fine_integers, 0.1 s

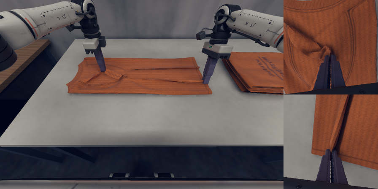R 534 -306 26, -34 0 -94, 94 0 -34, 3. L 620 205 30, -3 0 -100, 100 0 -3, 4. Base. Head 0 52. Camera 145 0 409, 62 0 -78, 0 -100 0
53363,-30631,2569,-20319,-20305,3546,343,62046,20519,2955,-22055,-22078,332,373,0,0,0,15,9019

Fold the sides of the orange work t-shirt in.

53748,-30630,2572,-20394,-20381,3421,23,62191,20517,2955,-22077,-22104,280,574,8,1,0,4,9019
